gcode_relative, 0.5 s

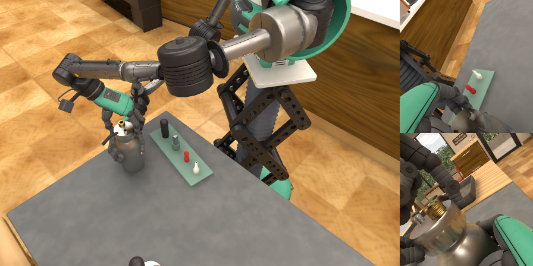R 460 201 92, -28 92 -26, 95 30 1, 49, tips 16 13 123, 21 76 125, 5 78 125, -13 83 121, -27 87 109. L 464 180 171, 1 0 -100, 98 -21 1, 53, tips 15 -12 124, 25 -80 125, 7 -80 125, -11 -43 56, -22 -42 51. Base. Camera 355 781 794, -12 -66 -74, -98 18 1

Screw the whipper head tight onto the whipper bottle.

T1 G91 G1 X0.0 Y0.0 Z0.0 A0.0 B0.0 C0.0 S34.3
T2 G91 G1 X-0.5 Y-0.6 Z0.1 A0.0 B0.2 C0.1 S56.1
T2 M100 (thumb) 0.4 15.6 2.3
T2 M100 (index) 1.1 -11.6 1.2
T2 M100 (middle) -0.2 -8.5 1.3
